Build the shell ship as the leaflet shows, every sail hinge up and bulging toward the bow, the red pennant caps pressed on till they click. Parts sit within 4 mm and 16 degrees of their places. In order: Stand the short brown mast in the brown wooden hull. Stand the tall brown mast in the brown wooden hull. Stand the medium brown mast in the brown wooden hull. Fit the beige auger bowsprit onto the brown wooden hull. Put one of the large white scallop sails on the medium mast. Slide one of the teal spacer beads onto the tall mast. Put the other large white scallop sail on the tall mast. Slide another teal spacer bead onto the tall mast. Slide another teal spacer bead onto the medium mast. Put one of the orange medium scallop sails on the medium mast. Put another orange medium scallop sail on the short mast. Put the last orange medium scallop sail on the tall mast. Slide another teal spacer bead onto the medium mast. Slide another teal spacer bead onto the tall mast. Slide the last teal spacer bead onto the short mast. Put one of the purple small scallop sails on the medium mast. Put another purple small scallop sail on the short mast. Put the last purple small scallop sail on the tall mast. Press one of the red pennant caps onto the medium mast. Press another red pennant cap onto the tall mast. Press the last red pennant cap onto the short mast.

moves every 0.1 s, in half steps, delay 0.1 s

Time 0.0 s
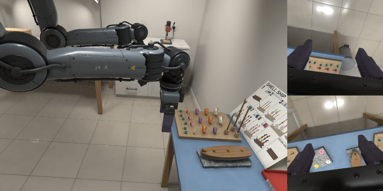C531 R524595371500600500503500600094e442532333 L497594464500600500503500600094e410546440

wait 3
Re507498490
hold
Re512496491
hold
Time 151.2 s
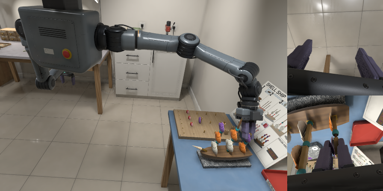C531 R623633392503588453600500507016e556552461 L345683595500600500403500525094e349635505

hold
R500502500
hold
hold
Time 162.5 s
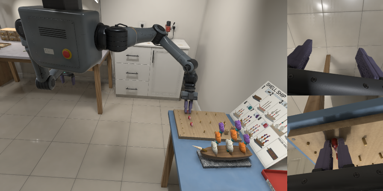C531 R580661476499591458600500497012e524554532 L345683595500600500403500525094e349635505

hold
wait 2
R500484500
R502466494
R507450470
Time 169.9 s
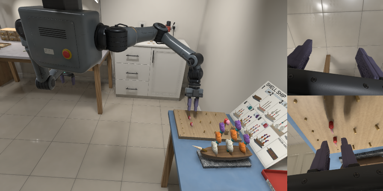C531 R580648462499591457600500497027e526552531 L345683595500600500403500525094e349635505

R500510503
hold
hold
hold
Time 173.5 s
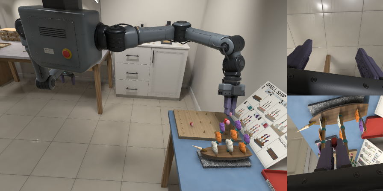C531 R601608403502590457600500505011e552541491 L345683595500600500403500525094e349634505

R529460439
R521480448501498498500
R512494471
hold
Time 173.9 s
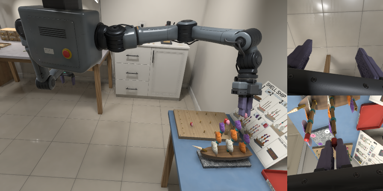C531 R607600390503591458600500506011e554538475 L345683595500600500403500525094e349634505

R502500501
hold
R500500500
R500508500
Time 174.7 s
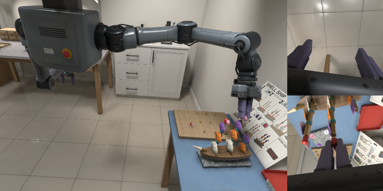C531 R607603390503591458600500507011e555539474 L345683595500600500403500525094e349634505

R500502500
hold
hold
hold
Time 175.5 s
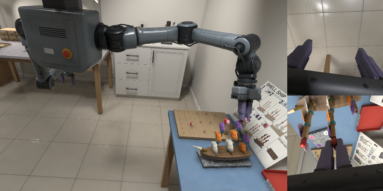C531 R608605390503590457600500507011e555539474 L345683595500600500403500525094e349634505

R492524504
R494522505
R496508502
R500496500
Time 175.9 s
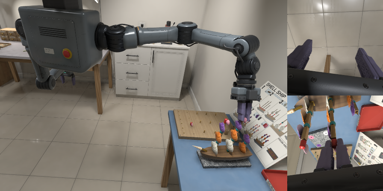C531 R608606390503590457600500507011e555540475 L346683595500600500403500525094e349634505

R501494498
R501496498
hold
hold
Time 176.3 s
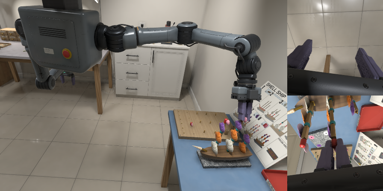C531 R608605390503591458600500507011e555540474 L345683595500600500403500525094e349634505

R499500502500500500516
hold
hold
hold
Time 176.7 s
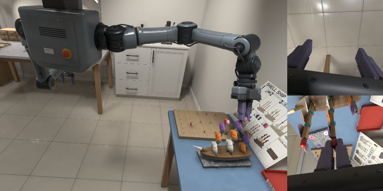C531 R608605390503590457600500507012e555540474 L345683595500600500403500525094e349634505

hold
hold
R499498504
R497490528
R491484556
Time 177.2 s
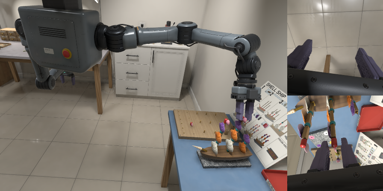C531 R608605391503591458600500507027e555539474 L345683595500600500403500525094e349634505

R479508574500502500500
R468538579497504500500
R461558575497504500500
R459564571497506500500
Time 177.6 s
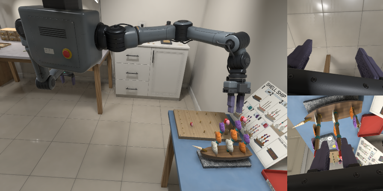C531 R604607405503590457600500506027e552541490 L345683595500600500403500525094e349634505

R459566567497506500500
R462568567499506502500
R462570567502506501500
R462570567503506500500
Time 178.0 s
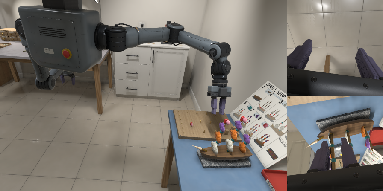C531 R595622421501589455600500502027e545547507 L345683595500600500403500525094e349634505

R462572567503506500500e469518547
R464572568503504500500e467512543
R465570566e469518542
R466568562502502501500e468524536
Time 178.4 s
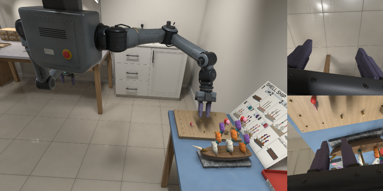C531 R586638436499590457600500498027e538552518 L345683595500600500403500525094e349635505

R469562552
R477548538500500500500
R489526522
hold
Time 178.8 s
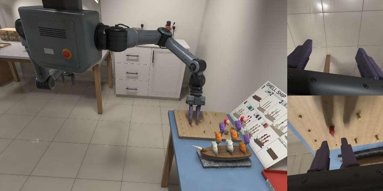C531 R580651447499591458600500497027e532557524 L345683595500600500403500525094e349635505

hold
hold
R499514494
R500528490
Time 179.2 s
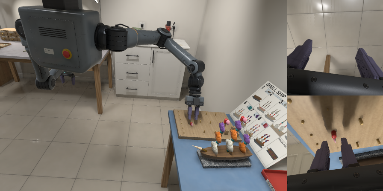C531 R579652448499591458600500497027e531557525 L345683595500600500403500525094e349635505

R500532490
R500530493500500500473
R500520493
R501510496
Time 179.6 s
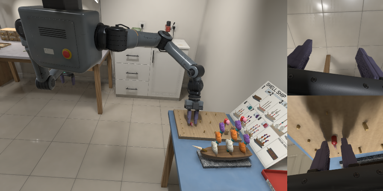C531 R579659446498591457600500497027e533562523 L345683595500600500403500525094e349635505

hold
hold
R500500500
hold
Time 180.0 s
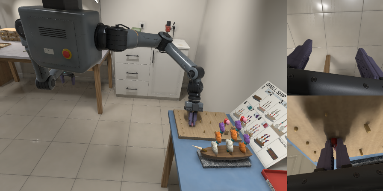C531 R579660446498591458600500497011e533563522 L345683595500600500403500525094e349635505

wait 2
R500484500
R502468497
R518452483
R534442465
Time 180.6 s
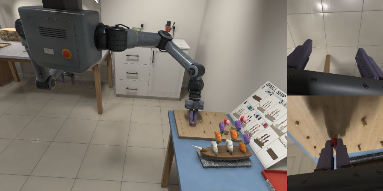C531 R580656445499591458600500497011e533561523 L345683595500600500403500525094e349635505

R549444449500498500500
R555448441
R554452438500496500500
R555454437
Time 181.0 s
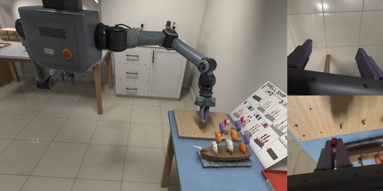C531 R591643434499590457600500498011e540556515 L345683595500600500403500525094e349635505

R557456435501496498500
R557456435501494498500
R558456433
R556458432500496500500
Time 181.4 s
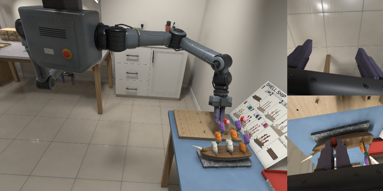C531 R603633419501591458600500502011e549553500 L345683595500600500403500525094e349635505

R556460432500494500500
R556462432
R556464432501496498500
R555468431501494498500
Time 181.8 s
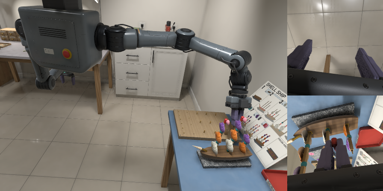C531 R616624404502591458600500505011e555549480 L345683595500600500403500525094e349635505

R544478438
R532488451
R518496476
R506500495
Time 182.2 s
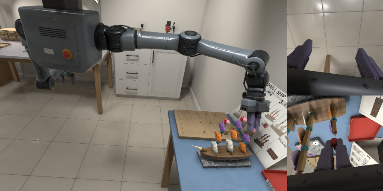C531 R624620391502591458600500507011e555547455 L345683595500600500403500525094e349635505

hold
hold
R500508497
R500516497497500500500
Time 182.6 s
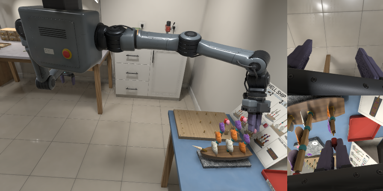C531 R624620391503591458600500507011e555547453 L345683595500600500403500525094e349635505

R500520500
R502516501
R500508500
hold
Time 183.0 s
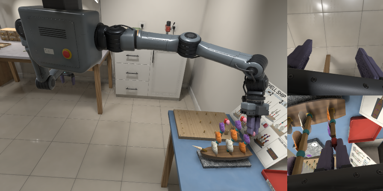C531 R624624391503590457600500507011e555549453 L345683595500600500403500525094e349635505

R500500500
hold
R500502500
R502508501
R500514503
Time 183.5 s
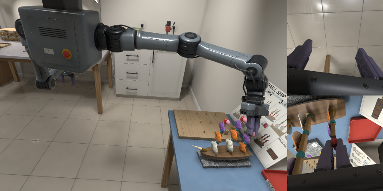C531 R624624391503590457600500507011e555549454 L345683595500600500403500525094e349635505

R498518503
R493524502
R490524503
R490520503
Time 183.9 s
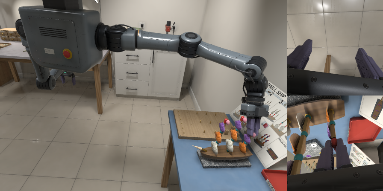C531 R625626391503590456600500507011e555549455 L346683595500600500403500525094e349634505

R496506502
R499496502
R500494500
hold
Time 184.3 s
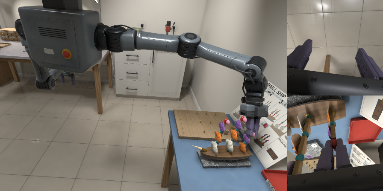C531 R625625391503590457600500507011e555549454 L345683595500600500403500525094e349635505

hold
hold
R499500502502500501516
hold
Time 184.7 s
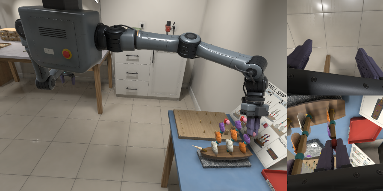C531 R625625391503590457600500507011e555549453 L345683595500600500403500525094e349635505

R500500500
hold
hold
hold
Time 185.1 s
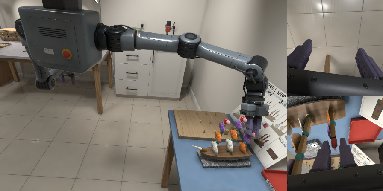C531 R625625391502590457600501507027e555549452 L345683595500600500403500525094e349635505

R500496503
R498474519498500499500
R497448538496500499540
R499426552490500500540
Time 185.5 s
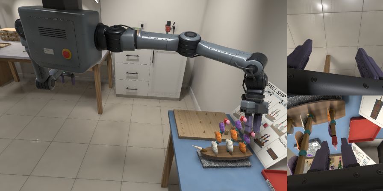C531 R624621394503590456600500507034e555548455 L345683595500600500403500525094e349635505

R497416553484500498540
R495412554481500498538e491472598
R493416552480500500500e486476585
R496426545483500500500
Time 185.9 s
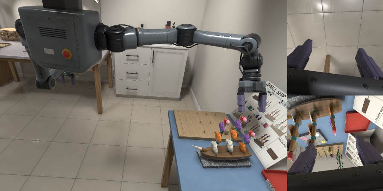C531 R624602406504584446600500507091e555542476 L345683595500600500403500525094e349635505

R496442535487500500500
R497468520
R499492504497500500500
hold
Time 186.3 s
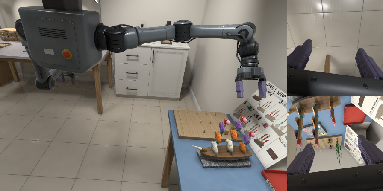C531 R623592413505580440600500508094e552540487 L345683595500600500403500525094e349635505

R500502500
hold
hold
hold
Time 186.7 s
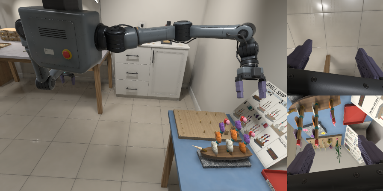C531 R623592413505580440600500508094e552540487 L345683595500600500403500525094e349635505

hold
hold
hold
hold
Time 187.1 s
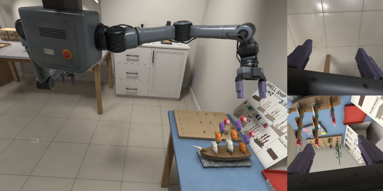C531 R623592413505580440600500508094e552540487 L345683595500600500403500525094e349635505

hold
hold
hold
hold
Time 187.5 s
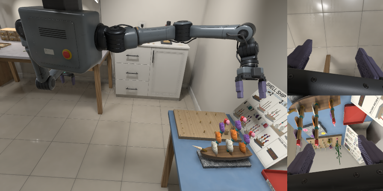C531 R623592413505580440600500508094e552540487 L345683595500600500403500525094e349635505

done
